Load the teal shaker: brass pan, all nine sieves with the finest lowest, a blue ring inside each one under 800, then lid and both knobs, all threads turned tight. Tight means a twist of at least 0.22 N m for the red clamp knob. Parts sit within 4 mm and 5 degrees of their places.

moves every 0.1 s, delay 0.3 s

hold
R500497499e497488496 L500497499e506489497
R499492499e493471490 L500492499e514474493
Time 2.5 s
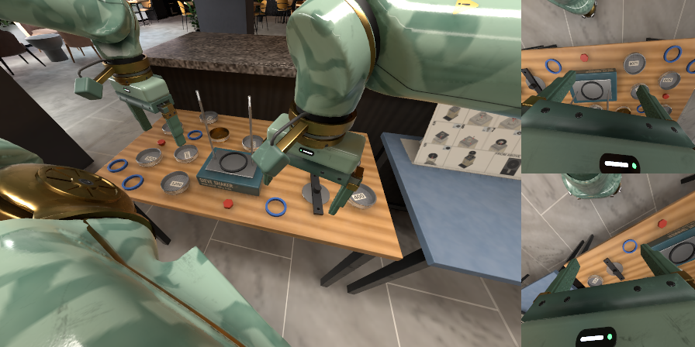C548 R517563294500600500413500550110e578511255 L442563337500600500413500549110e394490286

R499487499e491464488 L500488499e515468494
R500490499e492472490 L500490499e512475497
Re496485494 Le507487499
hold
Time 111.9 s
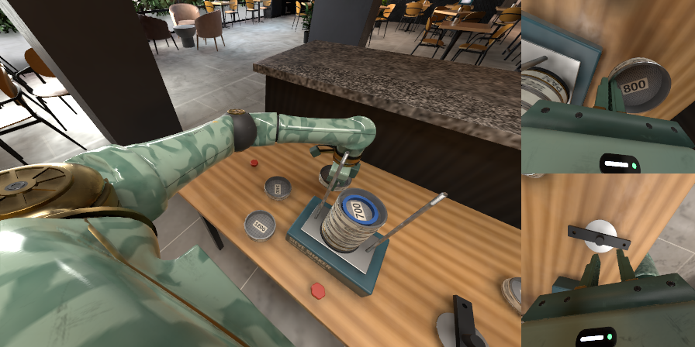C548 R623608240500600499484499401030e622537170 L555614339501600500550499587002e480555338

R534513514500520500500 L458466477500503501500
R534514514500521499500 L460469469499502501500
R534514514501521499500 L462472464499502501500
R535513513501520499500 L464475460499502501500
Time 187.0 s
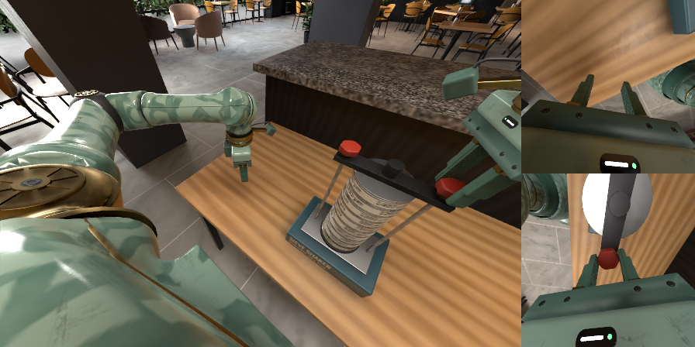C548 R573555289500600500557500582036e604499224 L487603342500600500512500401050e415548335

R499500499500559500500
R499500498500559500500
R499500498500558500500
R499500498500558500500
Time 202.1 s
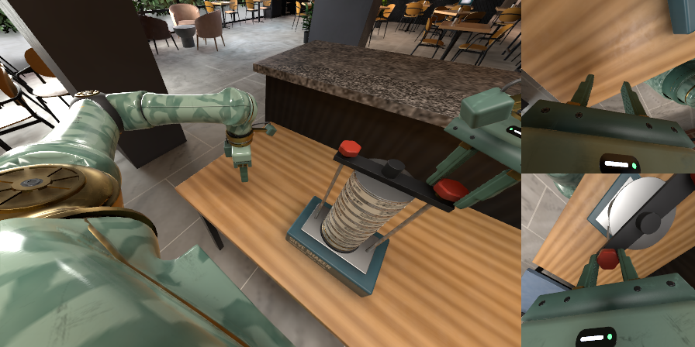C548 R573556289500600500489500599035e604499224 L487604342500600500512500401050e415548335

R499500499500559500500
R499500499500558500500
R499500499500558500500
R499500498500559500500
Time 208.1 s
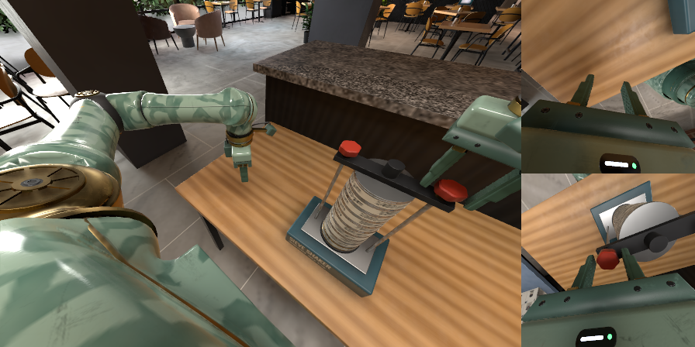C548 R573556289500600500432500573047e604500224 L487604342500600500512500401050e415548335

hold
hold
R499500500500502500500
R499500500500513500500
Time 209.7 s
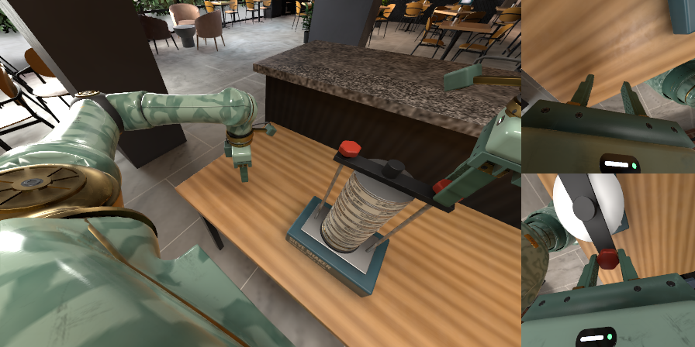C548 R573556290500600500591500541035e604500224 L487604342500600500512500401050e415548335

R499500498500559500500e500499499
R499500498500558500500
R499500498500558500500
R498500498500558500500
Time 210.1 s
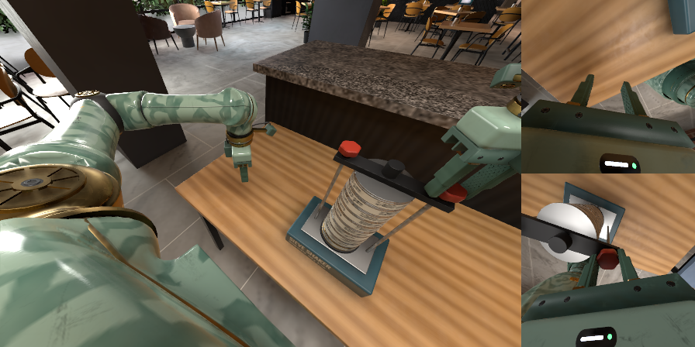C548 R573556289500600500592500460035e605501224 L487604342500600500512500401050e415548334

R498500499500558500500
R498500499500559500500
R498500499500559500500
R498500499500559500500
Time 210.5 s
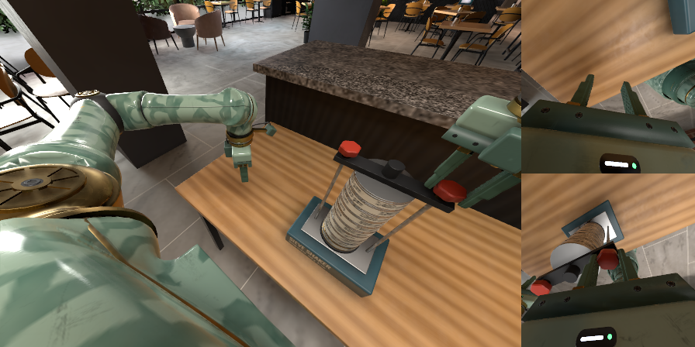C548 R573556289500600500543500410035e605502224 L487604342500600500512500401050e415548335

R498500499500558500500
R498500499500558500500
R498500499500559500500
R498500499500560500500
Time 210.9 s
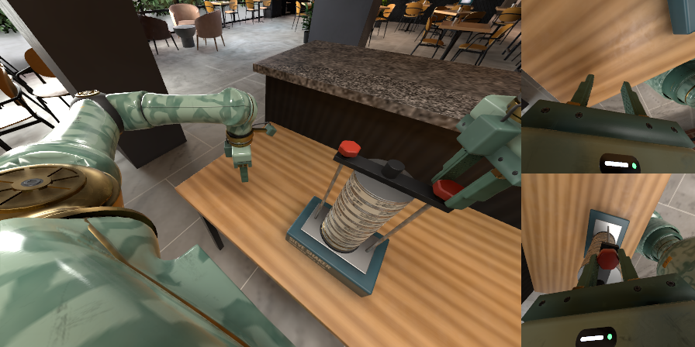C548 R573557289500600500461500408035e605503224 L487604342500600500512500401050e415548335

R498500500500555500500
R499500499500539500500
R499500498500521501500e500499499
R499500497500509500500
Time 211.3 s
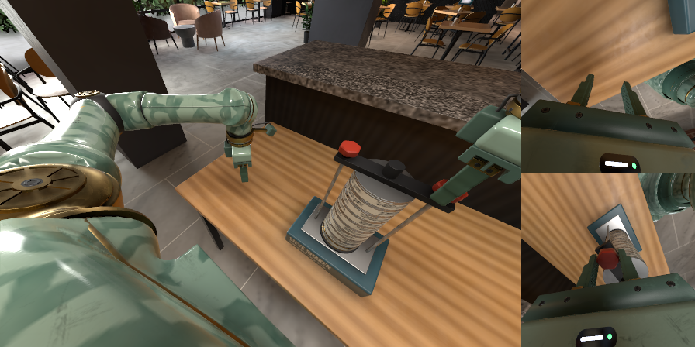C548 R573557290500600500407500464037e606504225 L487604342500600500512500401050e415548334

hold
hold
R499499498499501500515
hold
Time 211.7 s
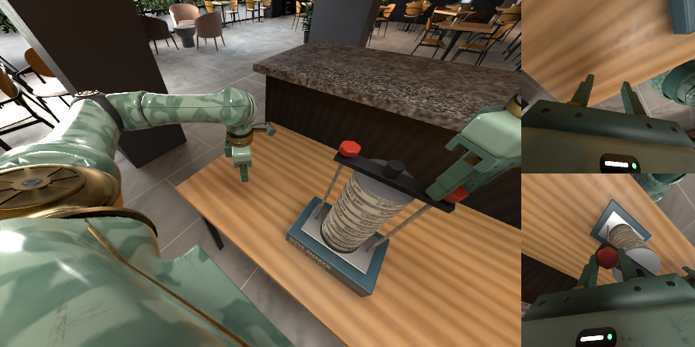C548 R573557290500600500402500482035e606504225 L487604342500600500512500401050e415548334

hold
hold
R500498500500499500500
R500490500500495500500
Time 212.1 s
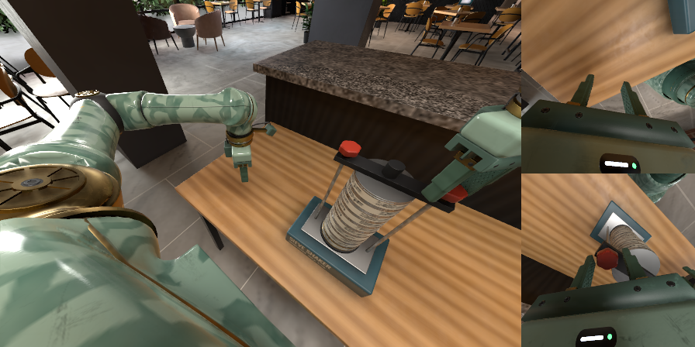C548 R573556289500600500402500483050e606504225 L487604342500600500512500401050e415548335

R499480500500490500500
R497474501500485500500
R493475504501482500500
R485484511500482500500
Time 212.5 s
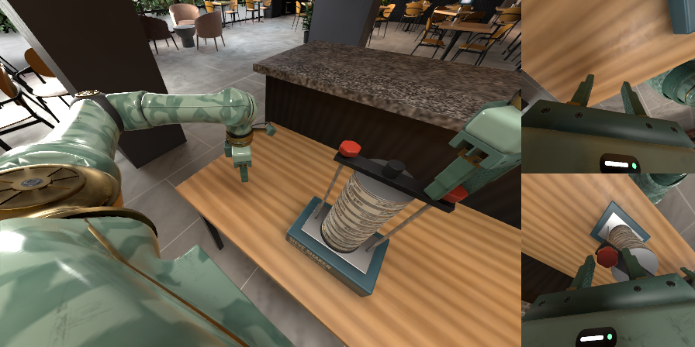C548 R573553289500600499403500476050e605501225 L487604342500600500512500401050e415548335

R479494517500482500500
R475499520500482500500
R475501520500481500500
R475501520500482500500
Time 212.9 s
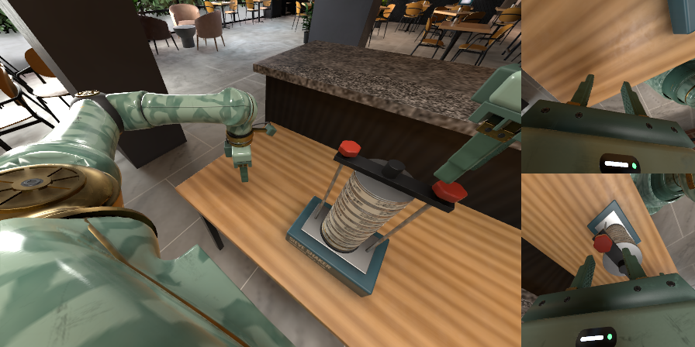C548 R568546294500600500412500452050e599497229 L487604342500600500512500401050e415548335

R474501520501482500500
R474500520501482500500
R475500520501481500500
R475501520500482500500
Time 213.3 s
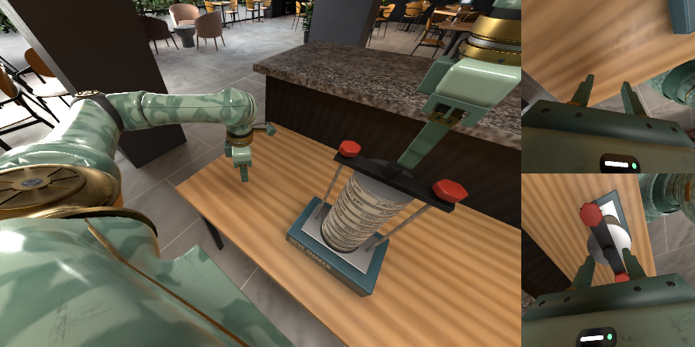C548 R556546303500600499430500428050e591497238 L487604342500600500512500401050e415548335

R476501519500483500500
R480501516501485500500
R485500512501486500500
R492499506501477500500
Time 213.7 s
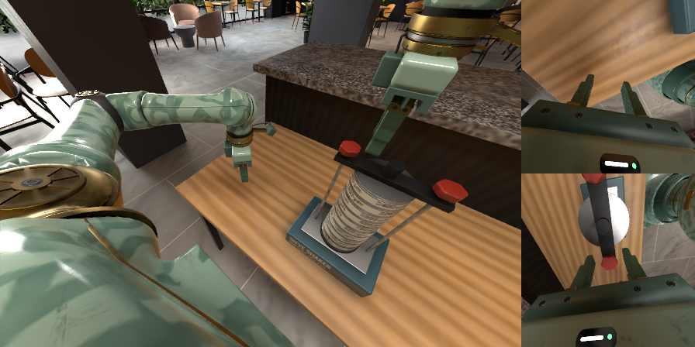C548 R546547311500600499451499413050e580498247 L487604342500600500512500401050e415548335

R497499502501465500500
R500499500500453501500
R500500499500447500500
R500500499500443500500
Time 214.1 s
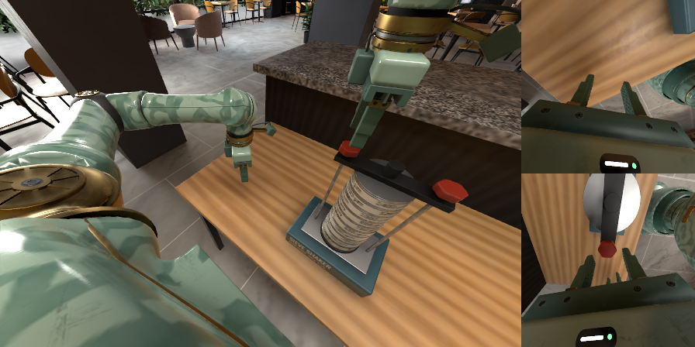C548 R543547314500600500489500401050e575499250 L488604342500600500512500401050e415548335

R500499499501442500500
R500499500500442500500
R500499500500442500500
R500500500500442500500
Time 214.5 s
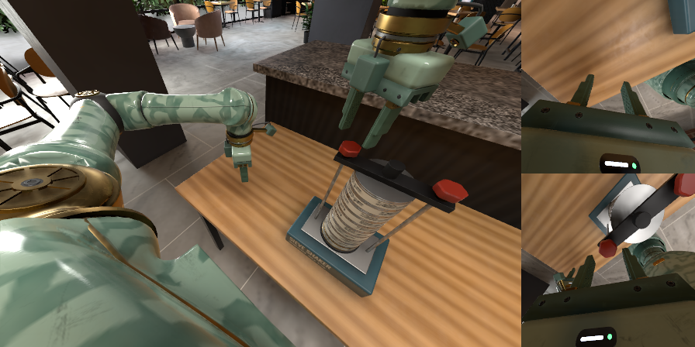C548 R543547314500600500557500418050e575498249 L487604342500600500512500401050e415548335

R500500499501442500500
R500500499500442500500
R500499499500445500500
R500499500500455500500
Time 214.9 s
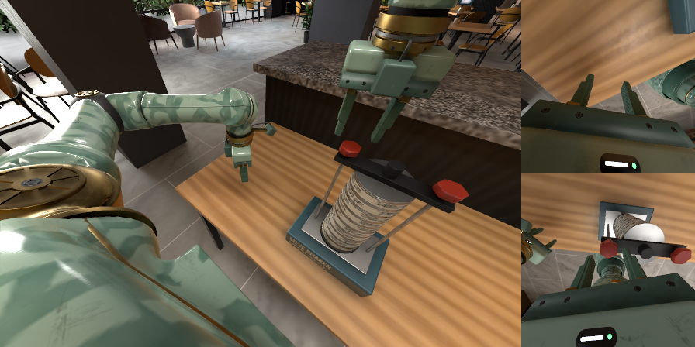C548 R543547314500600500600500497050e575498249 L487604342500600500512500401050e415548335

R500499500500467500500
R500500499500482500500
hold
hold
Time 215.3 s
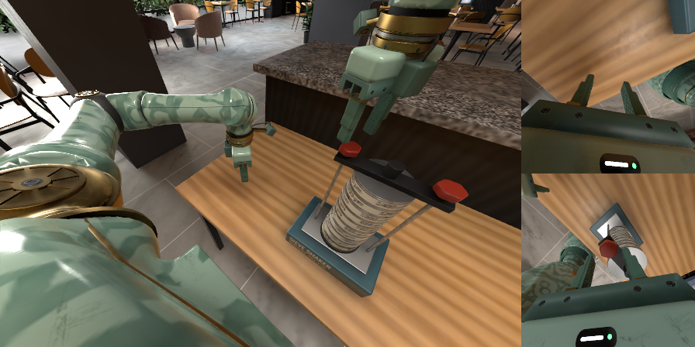C548 R543547314500600500587500550050e575498249 L487604342500600500512500401050e415548335

hold
R500509500
R500518500
R500523500
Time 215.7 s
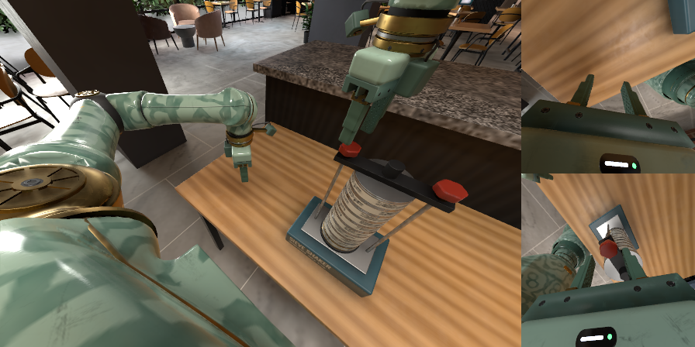C548 R543547314500600500584500555050e575498249 L487604342500600500512500401050e415548335

R500520500
R500512500
R500504499
hold
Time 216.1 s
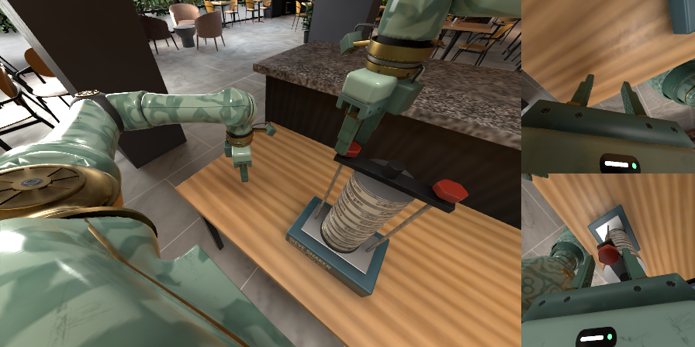C548 R543555314500600500584500555050e577502250 L487604342500600500512500401050e415548335

hold
hold
R500499500500500500474
hold
hold
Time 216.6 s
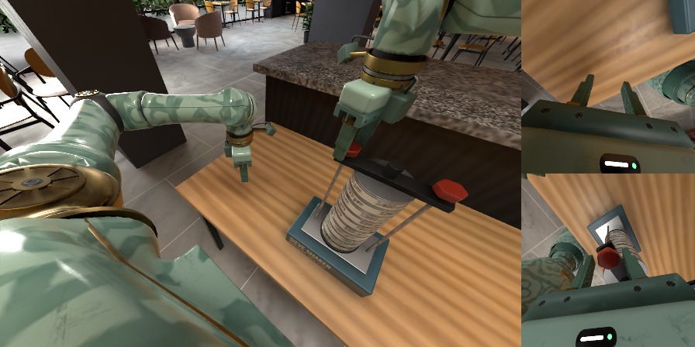C548 R543556314500600500584500555050e578502250 L487604342500600500512500401050e415548335

hold
R500500500500509500500
R500500500500526500500
R500500500500543500500
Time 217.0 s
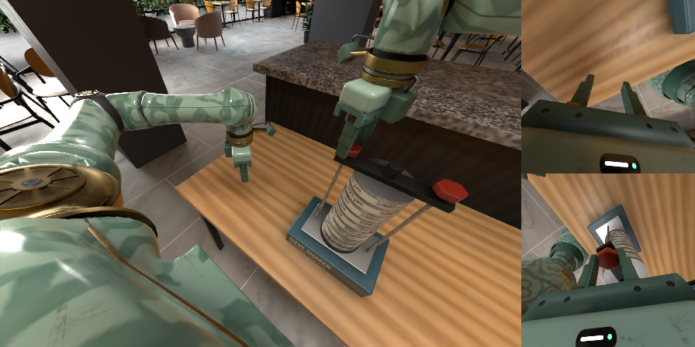C548 R543556314500600500584500554035e578502251 L487604342500600500512500401050e415548335

R500500499500553500500
R500500499500556500500
R500500499500558500500
R500500499500558500500
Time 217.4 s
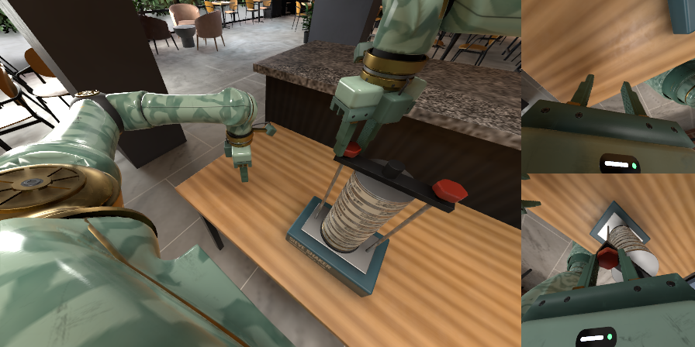C548 R543556314500600500600500495035e578502251 L487604342500600500512500401050e415548335

R500500500500559500500
R500500500500559500500
R500500500500559500500e501504502
R500500500500559500500
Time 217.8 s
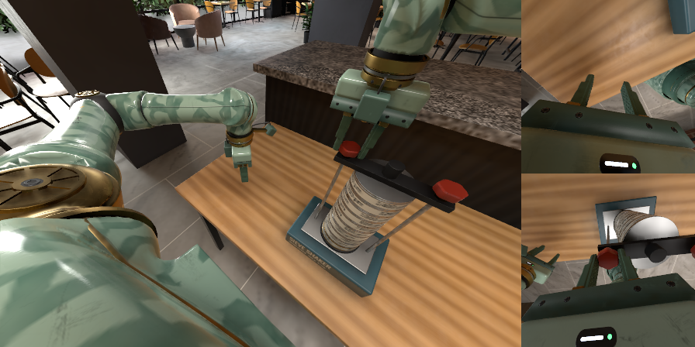C548 R543556314500600500564500423035e578503251 L487604342500600500512500401050e415548335

R500500500500559500500
R499500500500559500500
R499500500500559500500
R499500500500559500500
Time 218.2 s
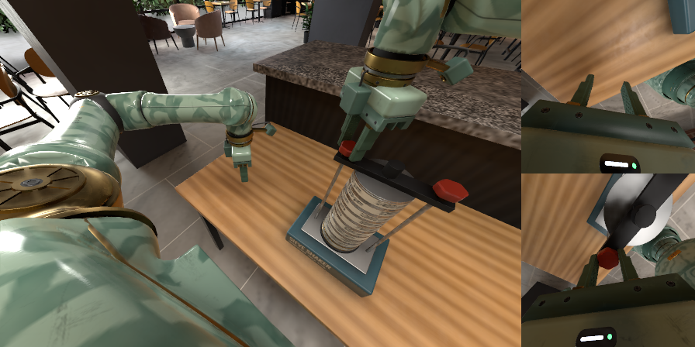C548 R543556314500600500486500401035e579504251 L487604342500600500512500401050e415548335

R500500500500559500500
R500500500500554500500
R500500500500545500500
R500500500500531500500
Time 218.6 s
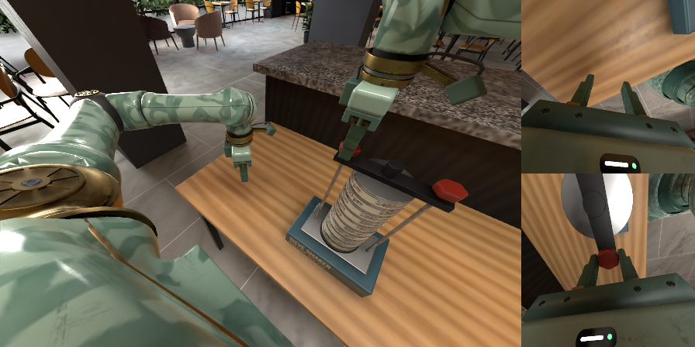C548 R543556314500600500424500435037e579504251 L487604342500600500512500401050e415548335

R500500499500516500500
hold
hold
R500500500500502500515
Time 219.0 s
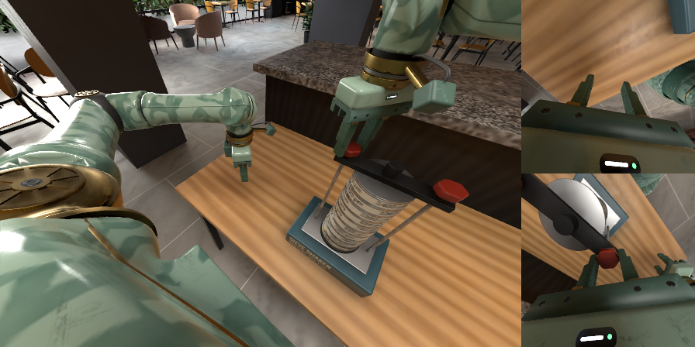C548 R543556314500600500403500474036e579505251 L487604342500600500512500401050e415548335

hold
hold
hold
R499497499500499500500
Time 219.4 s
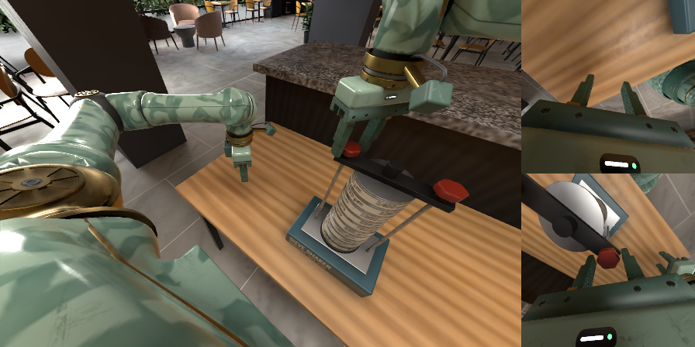C548 R543556314500600500403500476051e579505251 L487604342500600500512500401050e415548335

R499488499500494500500
R501478498500489500500
R507475492500486500500
R515477484500485500500
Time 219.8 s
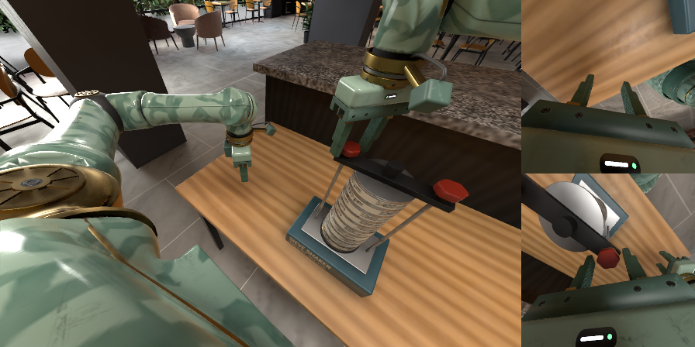C548 R543553314500600500404500471051e578504251 L487604342500600500512500401050e415548334

R526487473500487500500
R535497465500490500500
R540502460500491500500
R540503459500492500500
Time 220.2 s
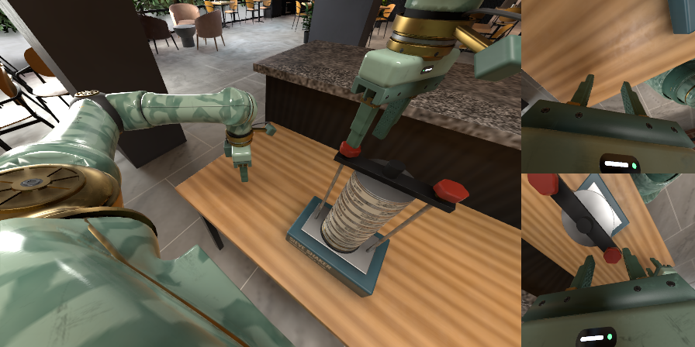C548 R551546306500600500412500453051e583498245 L487604342500600500512500401050e415548335

R539504459499492500500
R539504460499492500500
R540504460499492500500
R540505459499491500500
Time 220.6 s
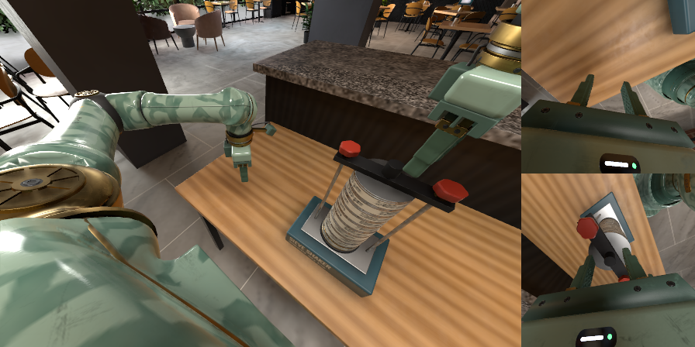C548 R565547292500600501417500444051e600498228 L487604342500600500512500401050e415548335

R540506458499489499500
R540507458499488499500
R539508459499487500500
R539510459499485500500
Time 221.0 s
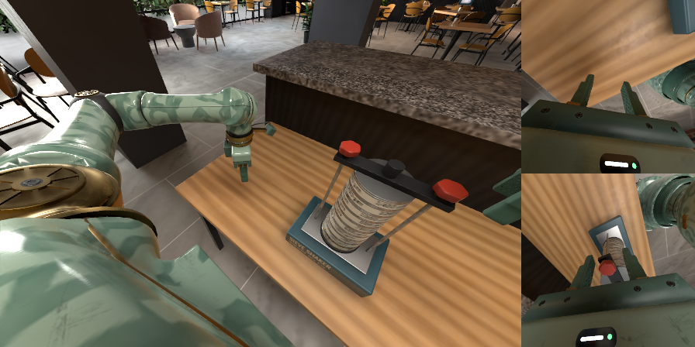C548 R584550273500600501427500431051e611501209 L487604342500600500512500401050e415548335

R538510459499484499500
R537511460499483499500
R530510467499485500500
R523508474499488500500
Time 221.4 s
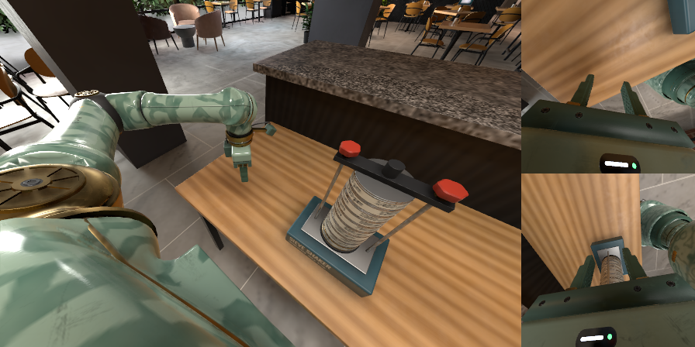C548 R598553259500600500442500419051e617506189 L487604342500600500512500401050e415548335

R513504486
R505501494500498499500
hold
R500500500
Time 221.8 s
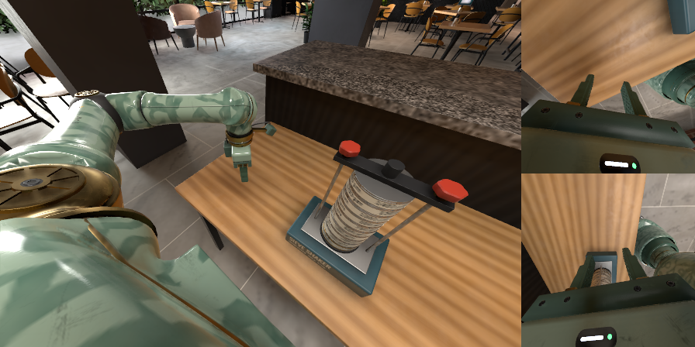C548 R608556248500600500456500410051e618511177 L487603342500600500512500401050e415548335

hold
hold
hold
hold
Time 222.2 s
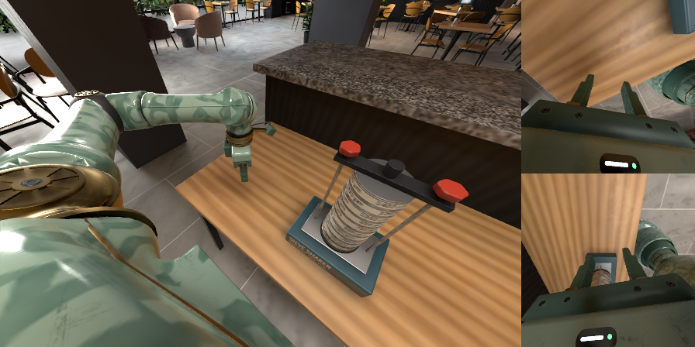C548 R608556248500600500456500410051e618511177 L487604342500600500512500401050e415548335

hold
hold
hold
hold
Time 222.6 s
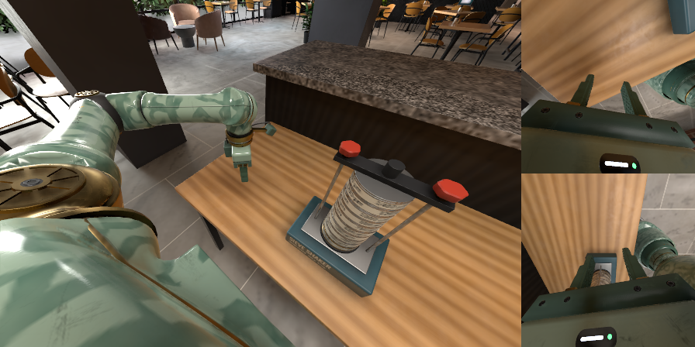C548 R608556248500600500456500410051e618511177 L487604342500600500512500401050e415548335

hold
hold
hold
hold
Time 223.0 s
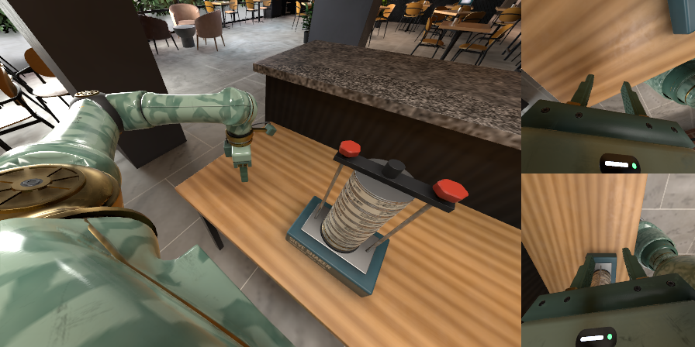C548 R608556248500600500456500410051e618511177 L487604342500600500512500401050e415548335

done
